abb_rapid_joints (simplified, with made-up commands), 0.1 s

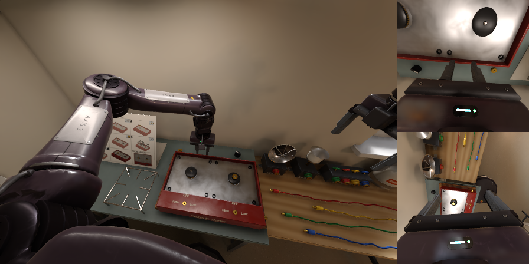R joints 155 31 -147 96 -74 50 -162, 489 -272 417, 0 0 -100, -90 -44 0, 110. L joints 99 31 -115 87 -70 9 -22, 529 163 133, 0 -1 -100, -21 98 -1, 39. Torso joints 777. Base. Camera 133 29 691, 66 26 -70, 36 -93 0
T_ROB_R: MoveAbsJ [155.3,30.9,-146.8,95.7,-74.1,50.1,-161.9], v10, fine, tool0;
T_ROB_R: g_MoveTo 110.0;
T_ROB_L: MoveAbsJ [98.9,30.7,-114.8,86.9,-69.6,8.6,-21.6], v10, fine, tool0;
T_ROB_L: g_MoveTo 39.3;
Set_torso [776.9];
Set_base [0.0,0.0,0.0];

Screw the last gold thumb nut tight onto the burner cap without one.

T_ROB_L: MoveAbsJ [96.3,33.7,-111.2,85.1,-72.3,6.5,-0.8], v150, fine, tool0;
Set_base [0.0,0.1,0.0];
